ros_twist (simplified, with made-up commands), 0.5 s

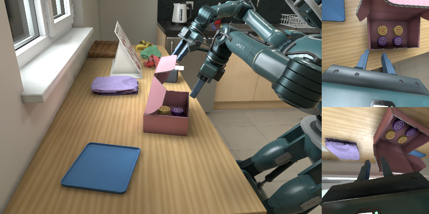R 527 -152 222, 54 23 -81, -54 84 -12, 30. L 456 115 172, 38 -15 -91, -27 -96 4, 36. Base. Camera 521 907 488, 6 -90 -43, -100 -8 4

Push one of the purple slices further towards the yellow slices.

right_twist: {linear: {x: 0.000, y: 0.000, z: 0.000}, angular: {x: 0.00, y: 0.00, z: 0.00}}
right_gripper: {position: 0.030}
left_twist: {linear: {x: 0.051, y: -0.116, z: -0.125}, angular: {x: 0.06, y: 0.20, z: 0.47}}
left_gripper: {position: 0.036}
cmd_vel: {linear: {x: 0.000, y: 0.000}, angular: {z: 0.000}}
